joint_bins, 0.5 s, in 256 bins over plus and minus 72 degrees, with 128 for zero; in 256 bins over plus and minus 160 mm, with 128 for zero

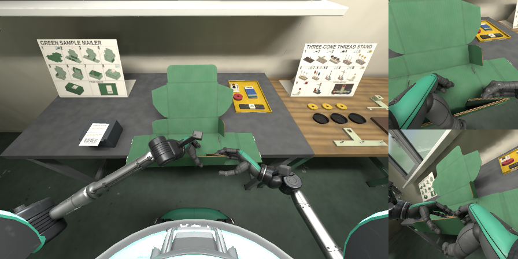R joints -29 22 3 120 97 -49 -7, 316 -97 836, -9 95 -30, 99 10 1, 55, tips 15 12 124, 21 83 125, 4 81 125, -13 82 122, -27 84 110. L joints 21 34 -52 126 18 -71 83, 363 -19 815, -14 -53 -84, -97 -10 22, 85, tips 15 1 124, 21 -96 127, 4 -101 125, -10 -91 120, -28 -97 106. Torso joints 261. Base. Head 0 47. Camera 123 0 1306, 60 0 -80, 0 -100 0

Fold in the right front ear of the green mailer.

128 129 128 128 128 127 127 147 128 125 128 128 128 129 128 131 128 128 131 128 128 131 128 128 128 128 128 128 128 128 225 128 128 128 128 128 128 128 128 128 128 128 128 128 128 128 128 128 128 128 128 128
